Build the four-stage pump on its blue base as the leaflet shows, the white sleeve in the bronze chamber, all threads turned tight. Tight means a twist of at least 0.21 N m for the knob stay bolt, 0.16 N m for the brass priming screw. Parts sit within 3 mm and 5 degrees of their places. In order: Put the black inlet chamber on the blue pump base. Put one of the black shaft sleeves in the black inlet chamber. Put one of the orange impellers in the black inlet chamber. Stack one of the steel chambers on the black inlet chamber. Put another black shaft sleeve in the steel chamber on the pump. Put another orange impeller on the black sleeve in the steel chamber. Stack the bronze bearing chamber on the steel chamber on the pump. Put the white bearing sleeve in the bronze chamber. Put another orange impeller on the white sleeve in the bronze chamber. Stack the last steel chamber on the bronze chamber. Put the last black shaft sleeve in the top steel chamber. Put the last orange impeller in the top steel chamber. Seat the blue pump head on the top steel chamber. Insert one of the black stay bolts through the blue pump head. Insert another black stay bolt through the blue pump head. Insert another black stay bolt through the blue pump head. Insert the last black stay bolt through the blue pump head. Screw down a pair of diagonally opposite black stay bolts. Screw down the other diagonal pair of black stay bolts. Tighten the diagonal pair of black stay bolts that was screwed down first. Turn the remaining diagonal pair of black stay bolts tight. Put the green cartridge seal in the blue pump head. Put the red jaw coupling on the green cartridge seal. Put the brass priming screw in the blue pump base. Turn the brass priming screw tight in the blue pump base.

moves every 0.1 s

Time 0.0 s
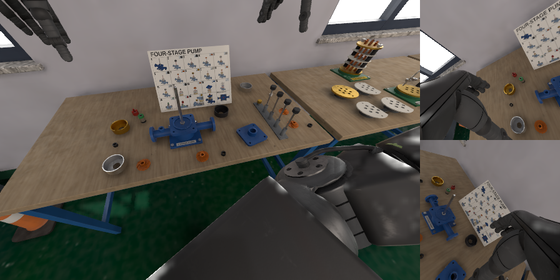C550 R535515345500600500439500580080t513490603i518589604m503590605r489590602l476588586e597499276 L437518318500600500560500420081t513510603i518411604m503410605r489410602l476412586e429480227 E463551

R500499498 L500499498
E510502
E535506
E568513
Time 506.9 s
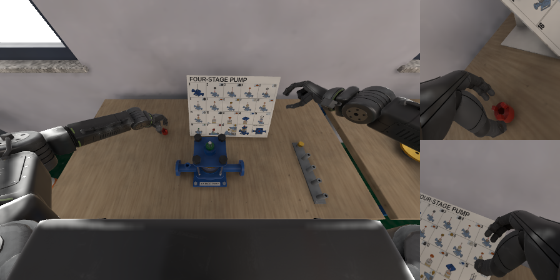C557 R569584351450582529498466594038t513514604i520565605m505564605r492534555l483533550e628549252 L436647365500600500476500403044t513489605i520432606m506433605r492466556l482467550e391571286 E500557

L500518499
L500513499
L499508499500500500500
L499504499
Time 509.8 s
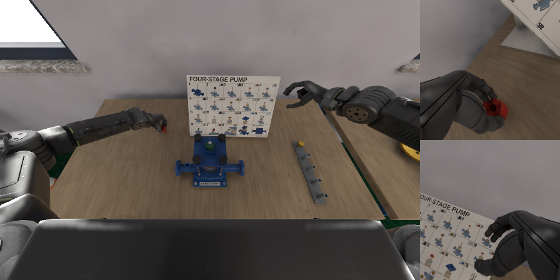C557 R569584351450582529498466594038t513514604i520565605m505564605r492534555l483533550e628549252 L435643364500600501475500403026t513481605i520443605m505443605r492465549l482465544e391570285 E500557

L495447491500503500500t501490498i499506499l500500499
L493442489500504500500r499499499
L492440487500505500500e482469485
L491439486499505500500i499507498
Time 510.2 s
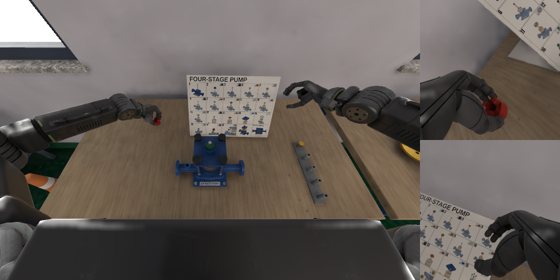C557 R569584351450582529498466594038t513514604i520565605m505564605r492534555l483533550e628549252 L433625361500600501471501404026t513481605i520443606m505443605r491464548l482465543e384561281 E500557

L491439486499505500500
L492441486499505499500
L492445487499505499500
L493452488500505500500
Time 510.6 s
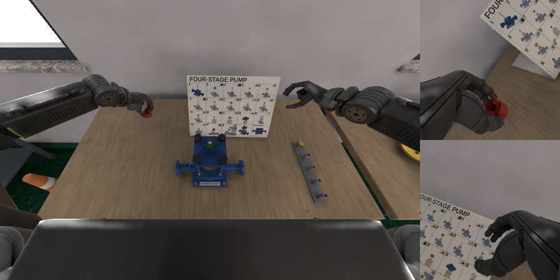C557 R569584351450582529498466594038t513514604i520565605m505564605r492534555l483533550e628549252 L431606357500600501466501406026t513481605i520443605m505443605r491464548l482465543e379553274 E500557

L494461491500504500500
L497472493
L498484496
hold
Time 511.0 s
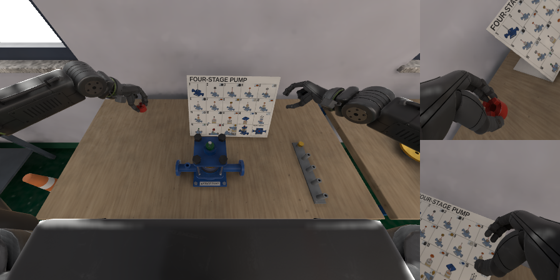C557 R569584351450582529498466594038t513514604i520565605m505564605r492534555l483533550e628549252 L429597355500600501463501407026t513481605i520443605m505443605r491464548l482465543e378550271 E500557

hold
hold
hold
B499495500
B498485500
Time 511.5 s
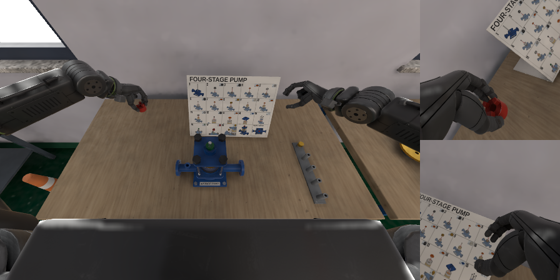C557 R569584351450582529498466594038t513514604i520565605m505564605r492534555l483533550e629549252 L430597355501600501463501407026t513481605i520443605m505443605r491464548l482465543e378550271 E500557

B497474500
B495464500
B494455500
B493447500
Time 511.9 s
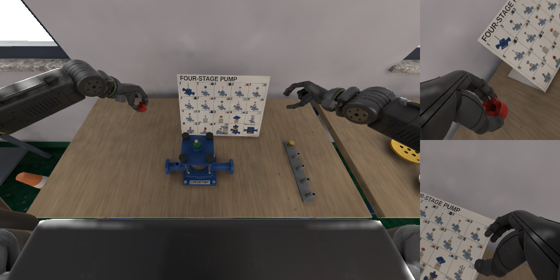C557 R569584351450582529498466594038t513514604i520565605m505564605r492534555l483533550e629549251 L430597355500600501463501407026t513481605i520443605m505443605r491464548l482465543e379550271 E500557

B492441500
B491437500
B491435500
B491434499
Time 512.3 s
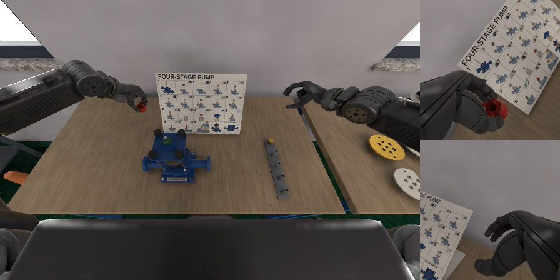C557 R569584351450582529498466594038t513514604i520565605m505564605r492534555l483533550e628549252 L429597355500600501463501407026t513481605i520443605m505443605r491464548l482465543e378550271 E500557

B491435499
B491438500
B492443500
B493450500
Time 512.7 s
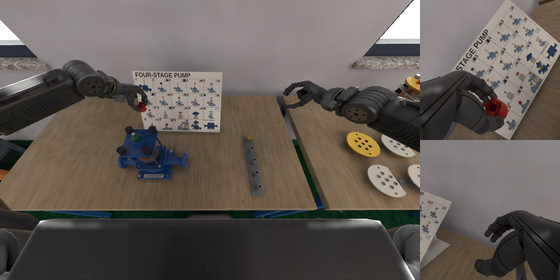C557 R568585351450581529498466594038t513514604i520565605m505564605r492534555l483533550e627549252 L429597355500600501463501407026t513481605i520443605m505443605r491464548l482465543e377550271 E500557

B494458500
R497499499500500500500 B495467500
B497477500
B499488500
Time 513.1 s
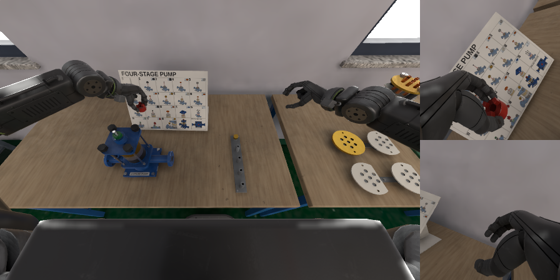C557 R568585351449581529498466594038t513514604i520565605m505564605r492534555l483533550e627549252 L429597355500600501463501407026t513481605i520443605m505443605r491464548l482465543e376550271 E500557

hold
hold
hold
R500499498
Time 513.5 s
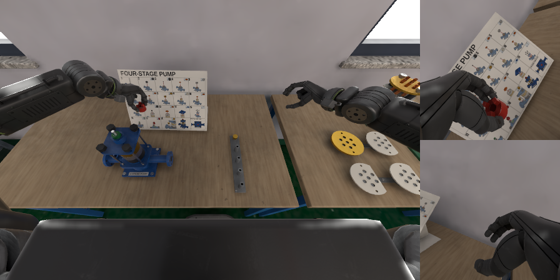C557 R569584351450582529498466594038t513514604i520565605m505564605r492534555l483533550e629549252 L429597355501600501463501407026t513481605i520443605m505443605r491464548l482465543e378550271 E500557

hold
hold
hold
Lt502490498i498507498m501503499r500499499
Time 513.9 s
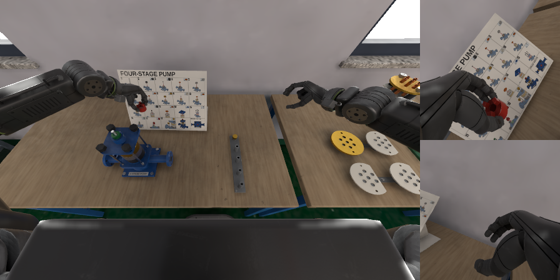C557 R569584351450581529499466594038t513514604i520565605m505564605r492534555l483533550e628549252 L429597355500600501463501407026t513481605i520443605m505443605r491464548l482465543e377550271 E500557

hold
hold
hold
L496493492500503500500
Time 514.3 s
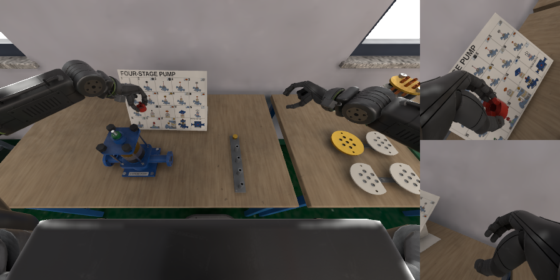C557 R569584351450581529498466594038t513514604i520565605m505564605r492534555l483533550e628549252 L429597355500600501463501407026t513481605i519443605m506443605r491463547l482465543e378550271 E500557

L490486484500506500500
L483479473500510500500
L477476464500513500500
L473478457500516500500
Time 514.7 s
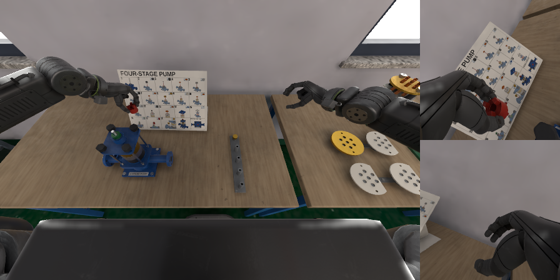C557 R569584351450581529498466594038t513514604i520565605m505564605r492534555l483533550e628549252 L424591346500600501453501412026t513482605i519443605m506443605r491463547l482465543e374548263 E500557

L470481453499518500500
L470485453499518500500
L471488455499517500500
L476491462499514500500
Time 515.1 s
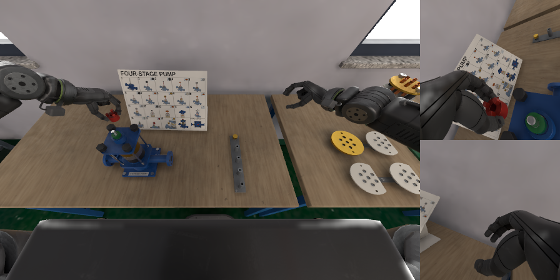C557 R569584351450581529498466594038t513514604i520565605m505564605r492534555l483533550e628549252 L415586331500600501436501423026t513482605i519443605m506443605r491463547l482465543e371547247 E500557

L481494470499511500500
L489496481499507500500
hold
hold
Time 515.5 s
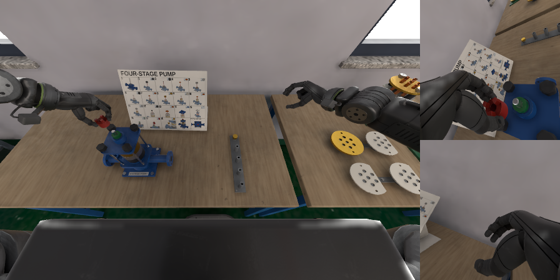C557 R569584351450581529498466594038t513514604i520565605m505564605r492534555l483533550e628549252 L411585325500600500431500428026t513481605i519443605m506443605r491463547l482465543e370547240 E500557

hold
hold
hold
L507500492t501486497i499509498m499505499
L513500486501500499500t501482496i499511497m499506498
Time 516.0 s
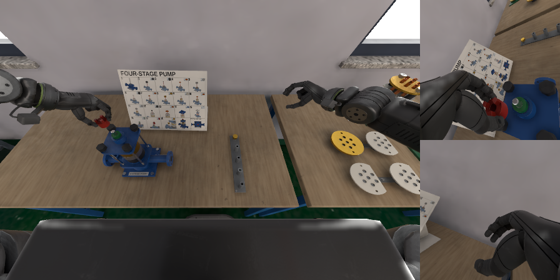C557 R569584351450581529498466594038t513514604i520565605m505564605r492534555l483533550e628549252 L411585325500600500430500428026t513481605i519443605m506443605r491463547l482465543e370546240 E500557

L517502484t501481495
L515503486i499512496m500507497
L509505491
L504507495
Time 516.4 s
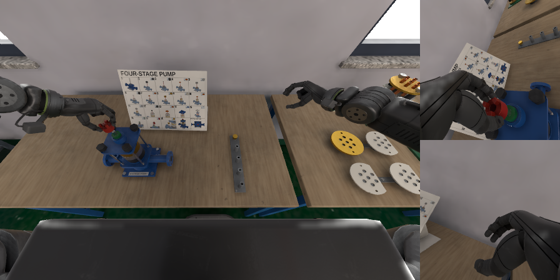C557 R569584351450581529498466594038t513514604i520565605m505564605r492534555l483533550e628549252 L416586321501600501430501428025t512481605i520444605m506444605r491463547l482465543e370546237 E500557

L501508498
L500507499
L500505499
hold
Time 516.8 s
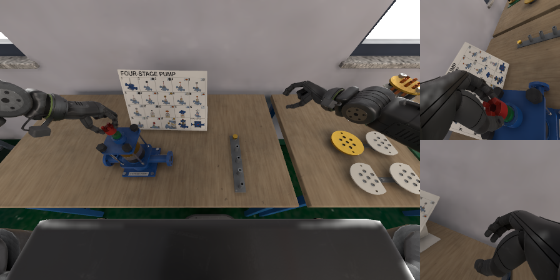C557 R569584351450581529498466594038t513514604i520565605m505564605r492534555l483533550e628549252 L416588321501600501430501428025t512481605i520444605m506444605r491463547l482465543e370546236 E500557

hold
hold
L500503499
L500506499
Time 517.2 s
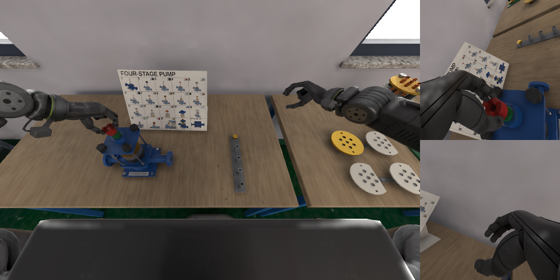C557 R569584351450581529499466594038t513514604i520565605m505564605r492534555l483533550e628549252 L416589321501600501430501428025t512481605i520444605m506444605r491463547l482465543e370546236 E500557

L500508499
L499508498
L498506498
hold
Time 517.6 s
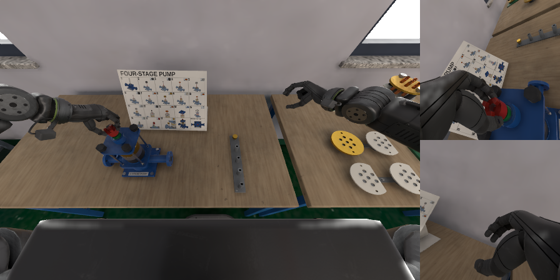C557 R569584351450581529498466594038t513514604i520565605m505564605r492534555l483533550e628549252 L416591321501600501430501428025t512480604i520443605m506443605r491463547l482465543e370546236 E500557

Lt504482495i498513497
hold
hold
Lt501491498i499507498m500504499
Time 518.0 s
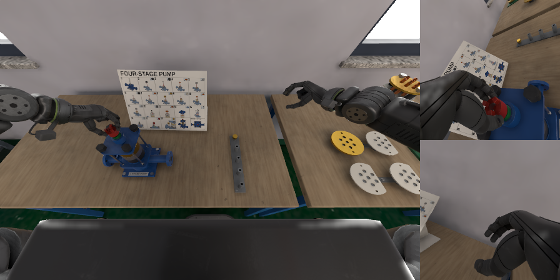C557 R569584351450581529499466594038t513514604i520565605m505564605r492534555l483533550e628549252 L416591321501600501430501428025t513480604i521443606m506443605r491463547l482465543e370547236 E500557

Lt499500500i500500499m500501500
Lt499501500i500499500m500499500
Lt499502500i500499500m500499500
L500500498t500502500i500499500m500498500
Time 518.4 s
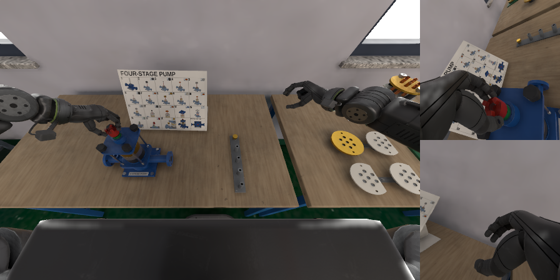C557 R569584351450581529499466594038t513514604i520565605m505564605r492534555l483533550e628549252 L416591320501600501430501428029t512481604i521440606m506440605r491463547l482465543e370547236 E500557

Lt500503500i500498500m500498500
L500500499t500505500i499495499m500495499r500502502l500500502
Lt500504500r500501503l500501503
Li499497500m500497500r500502506l501502504
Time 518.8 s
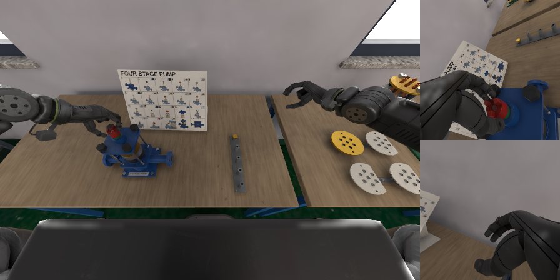C557 R569584351450581529498466594038t513514604i520565605m505564605r492534555l483533550e628549252 L416592320501600501430501428037t512485604i520436605m506436605r491465549l481465544e370547236 E500557

Lr500501503l501501504
L500493499t501500500r500500502l500500503
L500483499r500500502l500500502
L500471499
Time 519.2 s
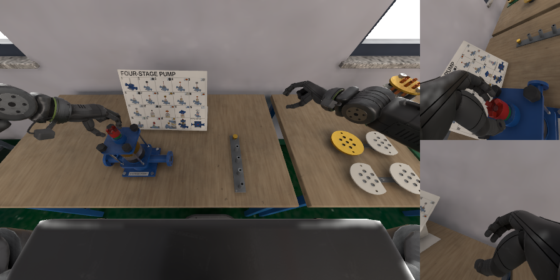C557 R569584351450581529498466594038t513514604i520565605m505564605r492534555l483533550e628549252 L416590320501600501430501428039t512486604i520435605m506435605r491465552l482467548e370546236 E500557

L500462499
L508461500r500500502l501500501
L522465502500499500500
L540479504500498500500
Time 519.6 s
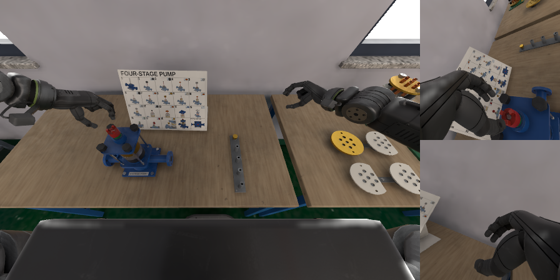C557 R569584351450581529498466594038t513514604i520565605m505564605r492534555l483533550e628549252 L419578321501600501431501428039t513486604i520435605m506435605r491466555l482467549e370546239 E500557

L554497507500496500500
L563512508500496500500
Re500501500 L566519509500496500500e509501551
L567522508500496499500
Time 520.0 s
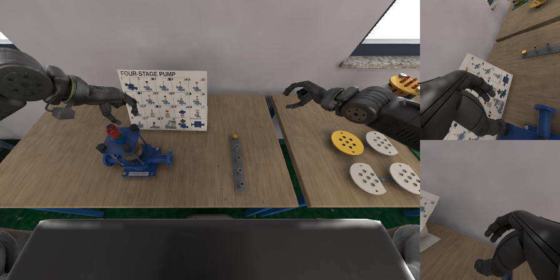C557 R569584351450581529499466594038t513514604i520565605m505564605r492534555l483533550e628549252 L437579324500600500434500425039t513486604i520435605m506435605r491466555l482467550e371546253 E500557

L568522508501496499500
L568523508501496500500
L568523508501495500500
L568523508500495500500
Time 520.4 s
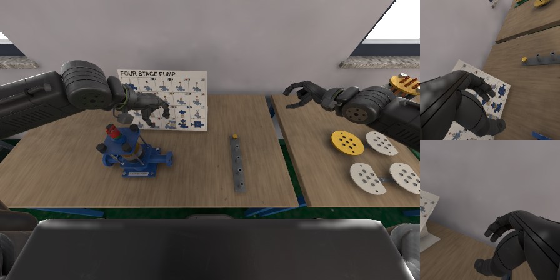C557 R569584351450581529499466594038t513514604i520565605m505564605r492534555l483533550e628549252 L460586328500600500438500422039t513486604i520435605m506435605r491466555l482467550e379548274 E500557

L568523508500496499500e545510563
L568523508500496499500
L567523508501496499500
L567523508501495500500
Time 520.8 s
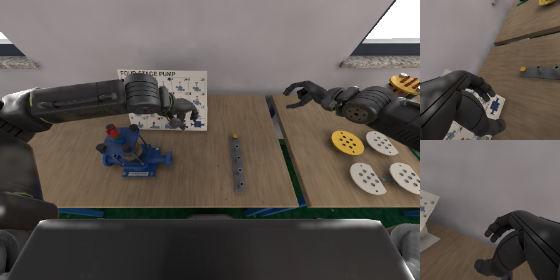C557 R569584351450581529499466594038t513514604i520565605m505564605r492534555l483533550e628549252 L482594331500600499442500419039t513486604i520435605m506435605r491466555l482467550e394551294 E500557

L567523508501496500500
L567524508501496500500e567509538
L567524509501496500500e567504532
L565526511501496500500e569503526
